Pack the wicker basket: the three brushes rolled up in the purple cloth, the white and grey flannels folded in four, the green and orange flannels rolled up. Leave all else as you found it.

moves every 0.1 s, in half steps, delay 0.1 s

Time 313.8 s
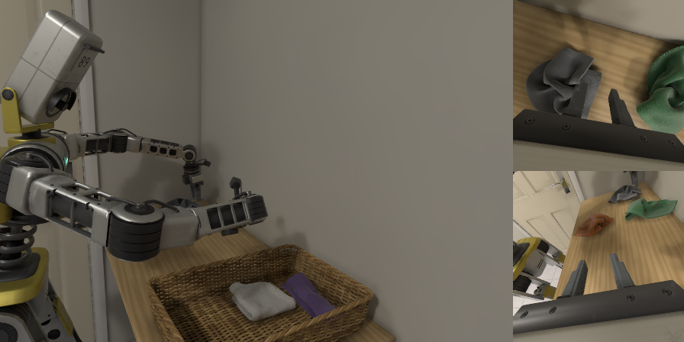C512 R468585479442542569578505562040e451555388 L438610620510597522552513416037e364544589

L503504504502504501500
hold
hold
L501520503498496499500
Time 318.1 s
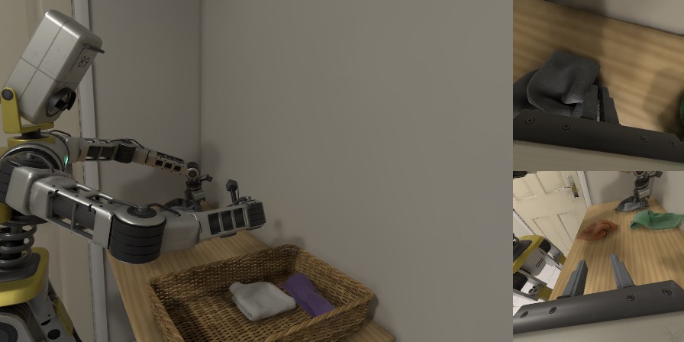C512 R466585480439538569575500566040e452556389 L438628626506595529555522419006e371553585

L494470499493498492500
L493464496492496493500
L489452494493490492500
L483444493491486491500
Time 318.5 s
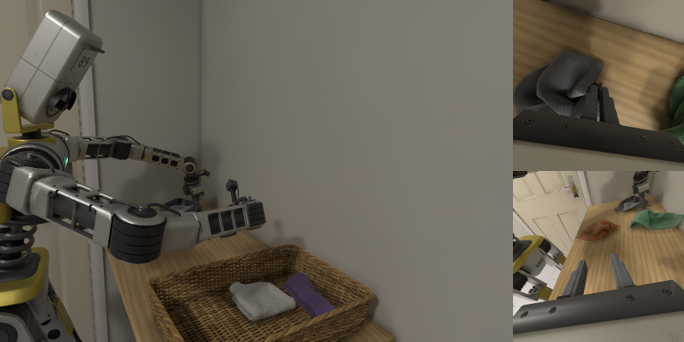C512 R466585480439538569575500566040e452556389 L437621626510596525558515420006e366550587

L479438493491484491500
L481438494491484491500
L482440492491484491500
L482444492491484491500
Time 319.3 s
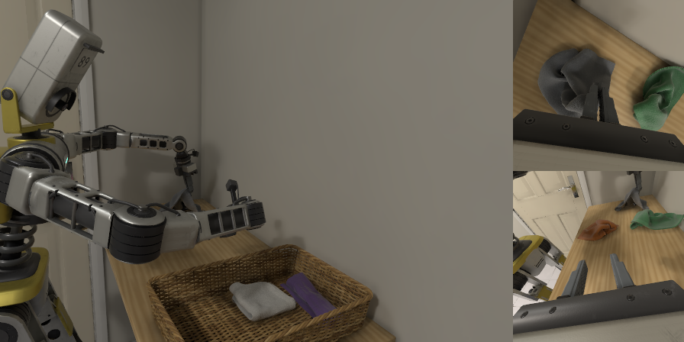C512 R466585480439538569575500566040e452556389 L430601623517597519573500431006e352542592

hold
hold
hold
hold
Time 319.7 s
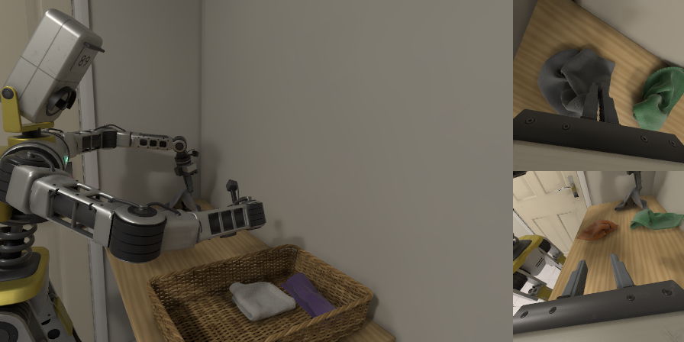C512 R466585480439538569575500566040e452556389 L430601623517597519573500432006e352541592

L478506502497500501500
L457512504495500502500
L448514503494500503500
L449512502493502505500
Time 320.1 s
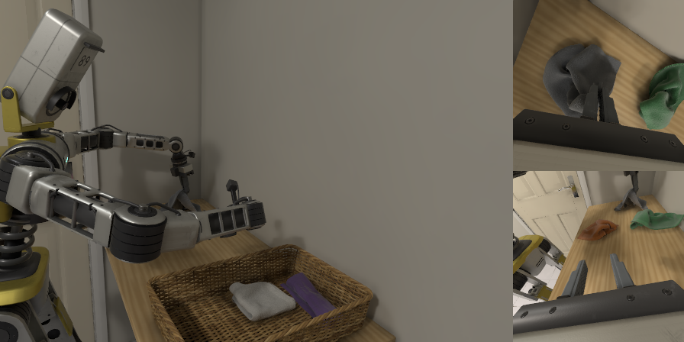C512 R466585480439538569575500566040e452556389 L424602624517597517573499432006e348542593

L449512502494502506500
L448514503495500504500
L452520503495500504500
L460524503
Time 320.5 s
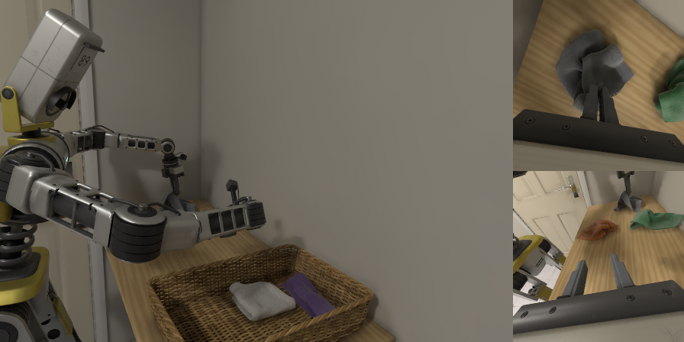C512 R466585480439538569575500566040e452556389 L413605624513598513572499431006e339543594

L462526502498500504500
L461528501
L461526501499500502500
L464524503499500502534
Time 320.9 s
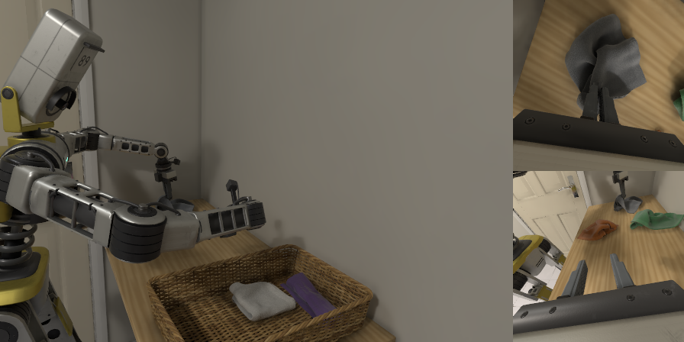C512 R466585480439538569575500566040e452556389 L404611624511599511572500431006e333544593

L478516502
L493506501
hold
hold
hold
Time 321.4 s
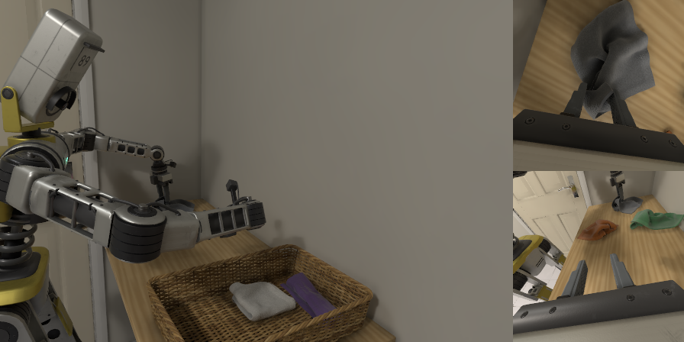C512 R466585480439538569575500566040e452556389 L401614625511599511572500431040e329544593

L503496499500500500496
L511478497
L519458495
L523448492
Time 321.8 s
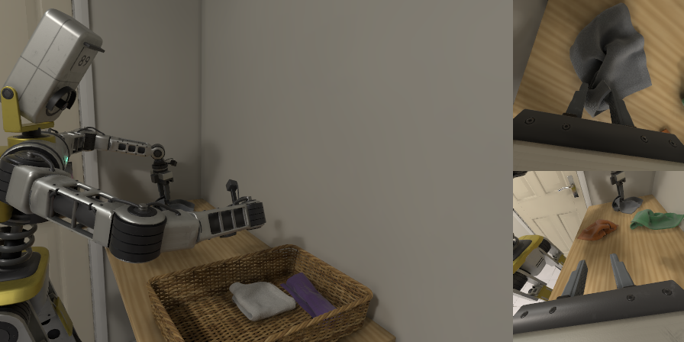C512 R466585480439538569575500566040e452556389 L402611624511599511572500431036e329544593

L525452491
Re502500501 L536476488502504501500e531488501
L547500485504508502500
L552510485505510503500
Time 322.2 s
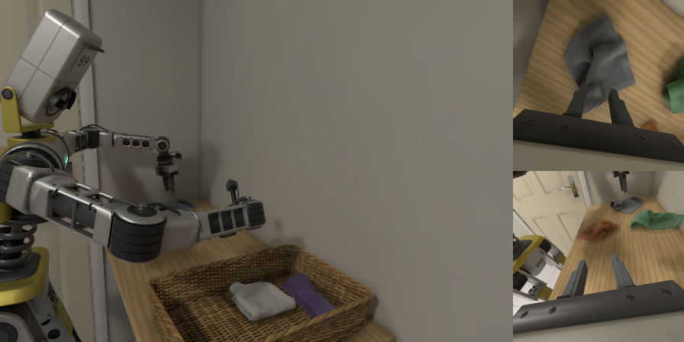C512 R466585480439538569575500566040e452556389 L409603622511599512571501429036e334542593

L552512485506512501500
L552512485506512501500
L553512483504512500500
L553512483504510500500
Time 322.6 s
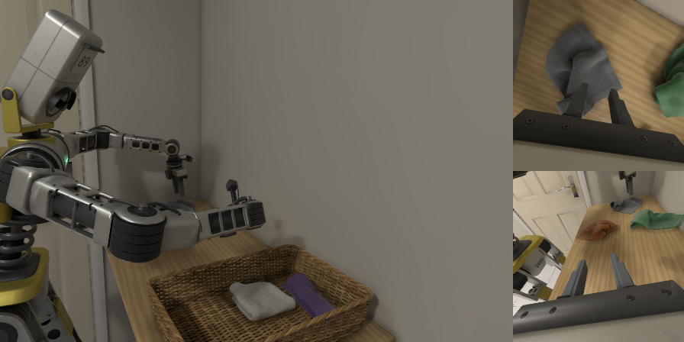C512 R466585480439538569575500566040e452556389 L420606619510598515564505424036e344542593

L549510486504510500500
L530506491504506500500
hold
hold
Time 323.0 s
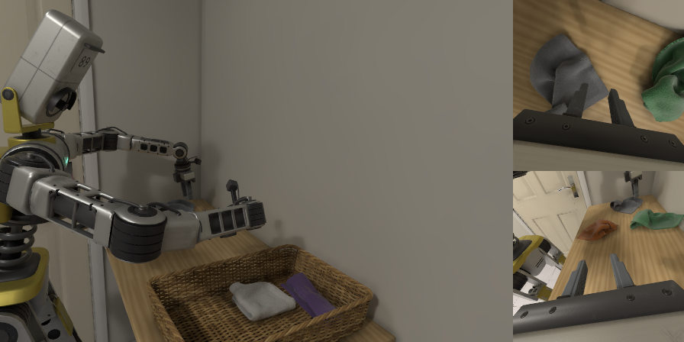C512 R466585480439538569575500566040e452556389 L429608616511598517560507420036e353543592

hold
hold
L498518492496510507505
L494536483493520512500
R500500500 L492544477492524514500
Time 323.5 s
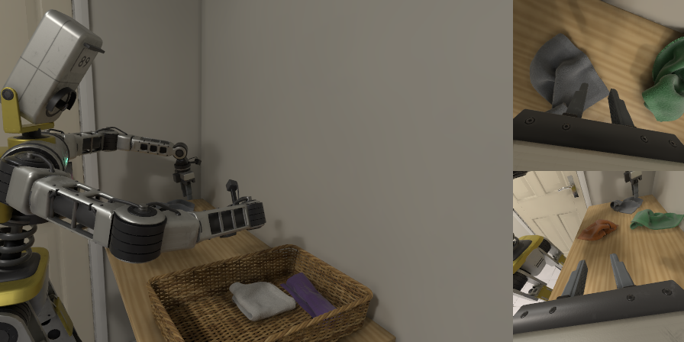C512 R466585480439538569575500566040e452556389 L428609616510598516558507419039e353544592

L492542477491524516500
L491540479491524516500e524506493
L493540480492524514500
L495536488496514507500
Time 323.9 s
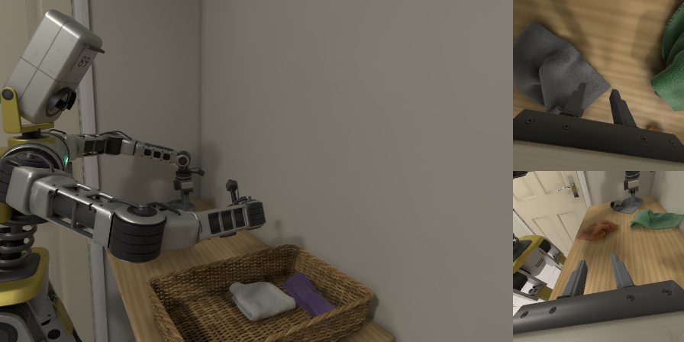C512 R466585480439538569575500566040e452556389 L426618611500600509541508409041e358546591

L496534495
L500532500
L503530499
L501518498
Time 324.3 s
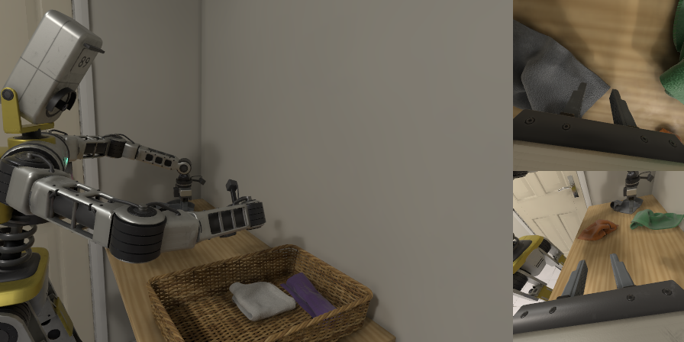C512 R466585480439538569575500566040e452556389 L426626609498600507535507407041e360549590

hold
hold
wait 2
L500502500
L499506502502500501500
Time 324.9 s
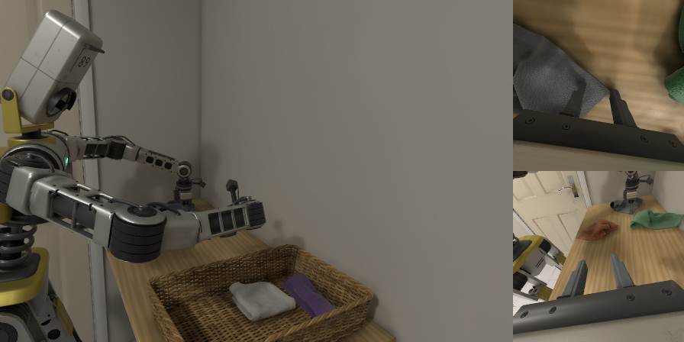C512 R466585480439538569575500566040e452556389 L426628609498600507535507407041e361551589

L499508502
L500508500
L500508500
L500506500499500502492
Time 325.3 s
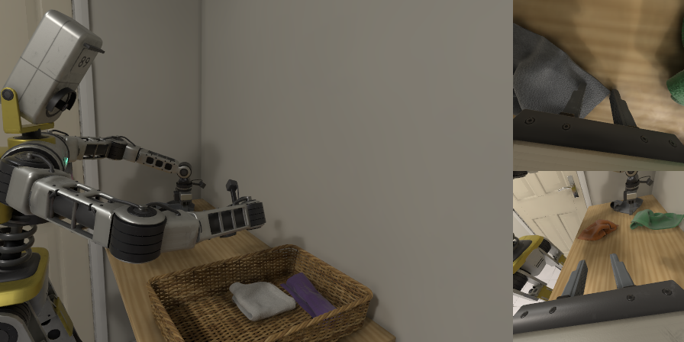C512 R466585480439538569575500566040e452556389 L426629609497600508535508407041e361551589

L499504502
L497506505502500501490
L496504507504500500500
L496504507504500502493
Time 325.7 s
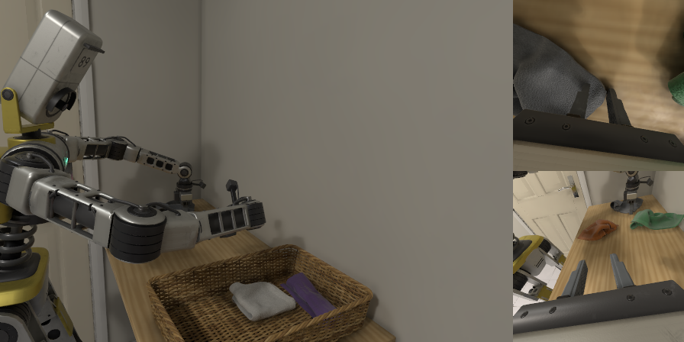C512 R466585480439538569575500566040e452556389 L426629610497600508535508407029e361551589

L495506509505500503500
L496506507505500503496
L495506509505500503500
L495504509507500504493
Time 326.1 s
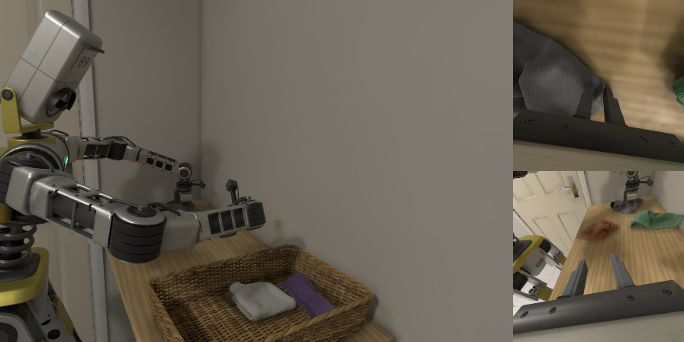C512 R466585480439538569575500566040e452556389 L425629611496599511535512407018e361551589

L494506511507500504500
L496504507507500504497
L495504509510500503500
L497504505508500502500
